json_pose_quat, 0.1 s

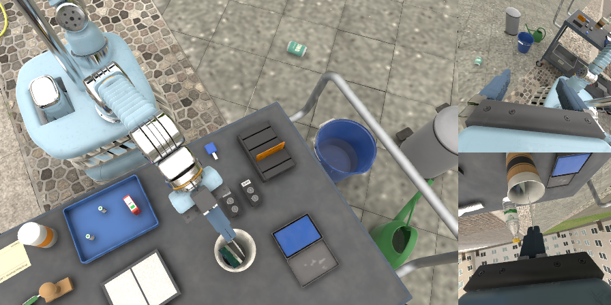R 165 -847 1013, 17 -81 -57, 98 16 7, 0. L 390 299 950, 29 -79 -53, -88 -44 18, 94. Camera 117 -925 1640, 19 32 -93, 88 -48 1
{"right": {"position": [0.165, -0.847, 1.013], "rotation": [0.374, 0.586, 0.663, -0.278], "gripper": 0.000}, "left": {"position": [0.390, 0.299, 0.950], "rotation": [0.317, 0.767, -0.423, 0.363], "gripper": 0.094}}

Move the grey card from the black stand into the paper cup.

{"right": {"position": [0.165, -0.853, 0.986], "rotation": [0.351, 0.597, 0.674, -0.258]}, "left": {"rotation": [0.317, 0.767, -0.423, 0.364]}}
